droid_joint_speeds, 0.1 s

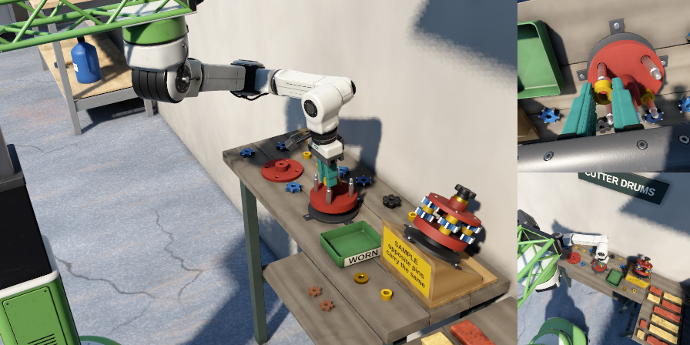R joints -39 68 90 117 -65 -99 -76, 689 -139 128, 9 0 -100, 0 100 0, 22. Torso joints 512. Base. Camera -23 -1310 990, 34 78 -52, 90 -44 -7

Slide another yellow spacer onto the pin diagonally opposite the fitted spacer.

[-0.02, -0.10, 0.11, -0.05, 0.14, 0.07, 0.03, 0.86, -0.001, 0.000, 0.000, 0.00]
